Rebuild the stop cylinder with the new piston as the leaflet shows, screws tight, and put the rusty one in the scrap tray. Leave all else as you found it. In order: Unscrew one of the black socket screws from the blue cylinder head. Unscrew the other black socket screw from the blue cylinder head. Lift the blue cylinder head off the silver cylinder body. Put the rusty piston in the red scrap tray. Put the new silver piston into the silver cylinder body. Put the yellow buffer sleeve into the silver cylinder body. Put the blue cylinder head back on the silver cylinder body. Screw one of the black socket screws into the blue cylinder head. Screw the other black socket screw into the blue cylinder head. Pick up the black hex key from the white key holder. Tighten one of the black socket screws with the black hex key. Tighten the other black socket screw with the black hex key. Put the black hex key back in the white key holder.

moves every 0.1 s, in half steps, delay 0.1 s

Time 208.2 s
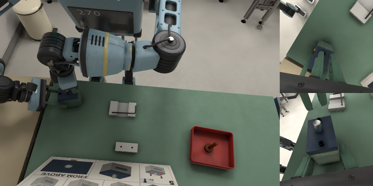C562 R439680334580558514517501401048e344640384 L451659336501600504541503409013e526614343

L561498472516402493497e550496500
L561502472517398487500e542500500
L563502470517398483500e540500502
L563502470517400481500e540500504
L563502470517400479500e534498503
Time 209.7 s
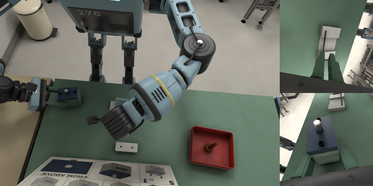C562 R439680334580558514517501402048e343640384 L493671319501587549509451587010e549616344

L500520506502492494500
hold
hold
L498514504
L498526508498502502500
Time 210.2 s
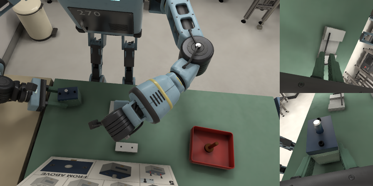C562 R439680334580558514517501402048e343640384 L493675320501587550502450587010e549619344

L500526510
L500518510
L500516508e502500500
L500512506
hold
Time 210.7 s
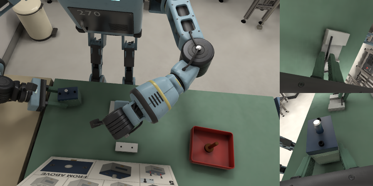C562 R439680334580558514517501402048e343640384 L493681323501587549503451587010e551622345

L500502502
hold
hold
L500500500500500500490
hold
hold
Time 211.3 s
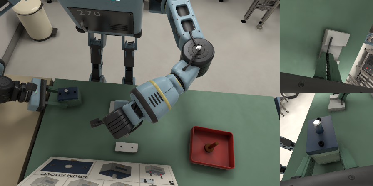C562 R439680334580558514517501402048e344640384 L493681323501587549503451587004e551622345

hold
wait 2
R500502500 L498480500498502504500
L496456498492504510500
R500504500 L490434498483506517500
L480422503477510525500
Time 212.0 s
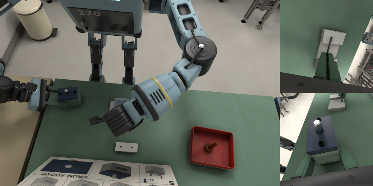C562 R439680334580558514517501401048e343640384 L493677323499588547506453588003e553620345

R500506500 L453434516465516535500e547468516
L427454527454520540500e541476516
R500508500 L415468533448522540500
L411472535444524540500
L409474536443524536500
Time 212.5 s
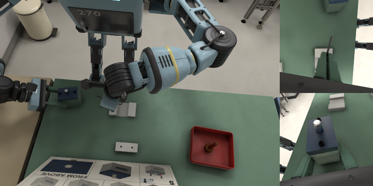C562 R439680334580558514517501401048e344640384 L478661328474596514529494595003e564613349

L409472536439522532500
L409470536437520528500
L410468539435518524500e459488484
L410466539433516519500e435488479
L417470537433514517500
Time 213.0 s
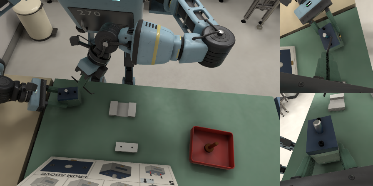C562 R439680334580558514517501401048e343640384 L454653339447579469540555573003e560611348

L437490528444510512500
L459512518458504508500
L482520507472502505500
L494524500484502503500
L500516498
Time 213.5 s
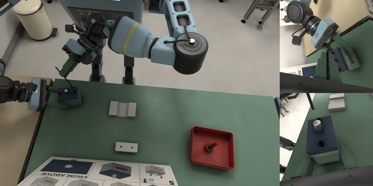C562 R439680334580558514517501401048e344640384 L439653346437552443537585537003e543616343

hold
hold
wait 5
L498500498
hold
L500500498
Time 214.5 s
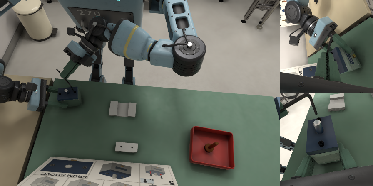C562 R439680334580558514517501401048e344640384 L439654345436550441537586534003e543618343

hold
Le498490500
Le494468500
Le490450502
Le488442504
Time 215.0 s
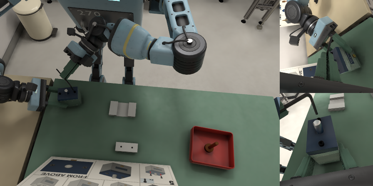C562 R439680334580558514517501401048e343640384 L439654345436550441537587534003e543615343

Le488444506
Le486448507
hold
hold
hold
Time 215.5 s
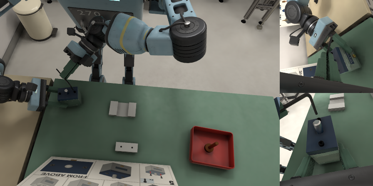C562 R439680334580558514517501401048e344640384 L439655345437550441537586534003e540602345

L500504498498496500500e490500500
L500510498496492502500e482506497
L498514498494492502500
L498512500496494502500
L500508498
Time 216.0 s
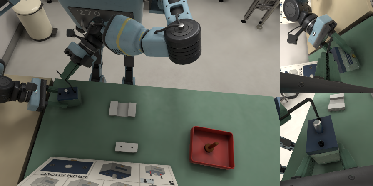C562 R439680334580558514517501401048e344640384 L439657345439548437534588533003e536603344

L500508498
L500508498
L500506500
L500504500500500500500
hold
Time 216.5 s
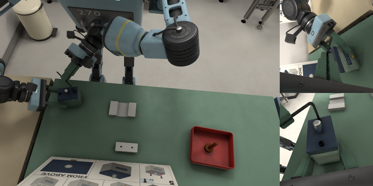C562 R439680334580558514517501401048e344640384 L439658345439547436534588533003e535605344

hold
L500504500
hold
hold
L502504502
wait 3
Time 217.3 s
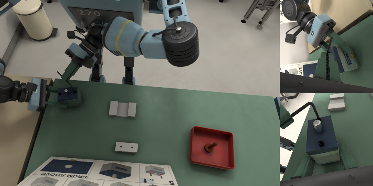C562 R439680334580558514517501401048e344640384 L439658345439547436534588532003e535606344

L500502500
hold
L498502498502492500500
L496502496502486500500
L496502496502490500500
L498500498500498500500
L502500502500516500500
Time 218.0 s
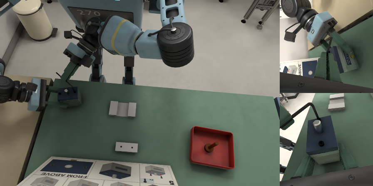C562 R439680334580558514517501401048e344640384 L439658345444548432532588535003e532606344

L506500506500528500500
L506500506500520502500
hold
L498500498500494500500
L496500496500486500500e470496499
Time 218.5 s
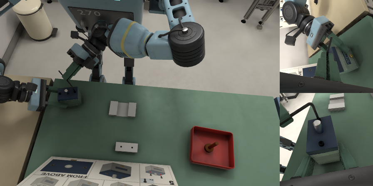C562 R439680334580558514517501402048e344640384 L440658346435547440535588530003e539606344

L496502496
L498504498502496500500
hold
L500500500500500500500
L500500500
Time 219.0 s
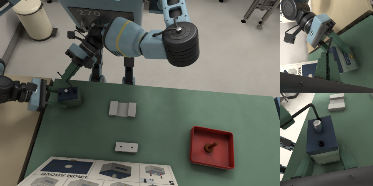C562 R439680334580558514517501402048e344640384 L439659345439547436533588533003e535606344

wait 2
L502502502500508500500
L506502504500518498500
L508502506500524498500
L510502508502528500500
L512504508502532500500
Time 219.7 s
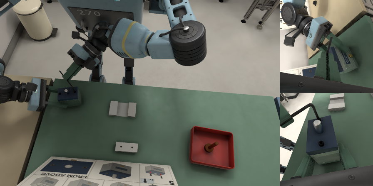C562 R439680334580558514517501402048e344640384 L440659346432547444537588529003e542605344

L512504508502532498500
L514504507500532498500
L514504507500532498500
L514506507502530498500
L516506505502530496500
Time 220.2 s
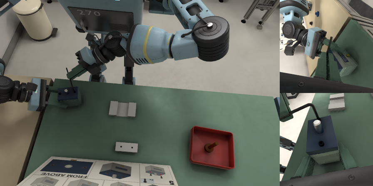C562 R439680334580558514517501402048e344640384 L443659348418546467543589516003e558603348

L518506505500532496500
L518506505500532498500
L518506503502530498500
L518506503502530496500
L518506501500532496500
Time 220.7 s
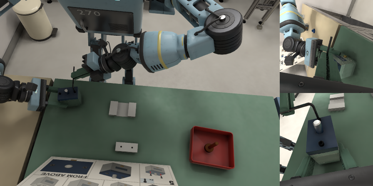C562 R439680334580558514517501401048e344640384 L447658349411546494546589502003e565600352

L518508501500530496500
L520508499500530496500
L520508499502532496500
L520508497502532496500
L518508497500532496500
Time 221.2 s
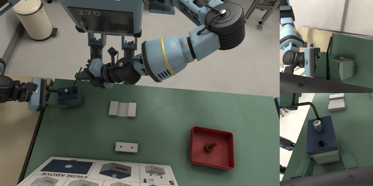C562 R439680334580558514517501401048e344640384 L450658349414546521544589488003e564596352

L518508495500532496500
L520508495500532494500
L518508493500532494500
L516508493500530496500
L514508493500526496500
